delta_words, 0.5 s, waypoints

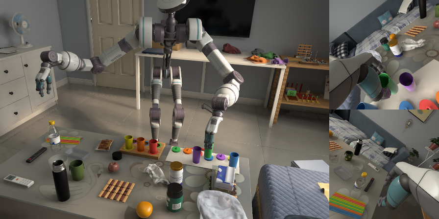R -778 613 1583, -1 100 -7, -20 -7 -98, 27, tips 21 25 153, 22 90 154, 9 54 93. L 291 803 1303, 0 100 -1, 33 1 94, 44, tips 21 -23 153, 29 -89 154, 6 -86 154. Camera 967, 1 41 91, 100 -3 0

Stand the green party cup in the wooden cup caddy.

R right 0t500500500i500500500m500499500 L left 67 up 60 away 39 cw 8 close 15t501489498i500507498m500503499
